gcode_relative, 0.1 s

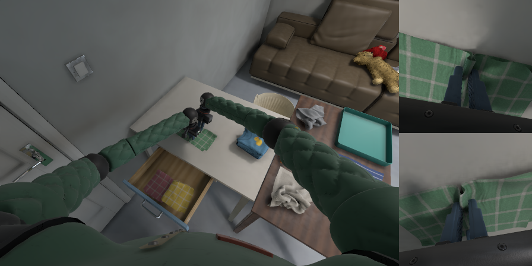R 837 75 783, -29 18 -94, -52 -86 0, 11. L 763 118 781, 3 -2 -100, 51 86 0, 11. Base. Head 6 53. Camera 141 10 1687, 59 6 -81, 10 -100 0

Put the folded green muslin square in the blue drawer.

T1 G91 G1 X-0.3 Y0.0 Z-2.0 A0.0 B0.0 C0.0 S6.0
T2 G91 G1 X0.0 Y-0.2 Z-2.9 A0.0 B0.0 C0.0 S5.2
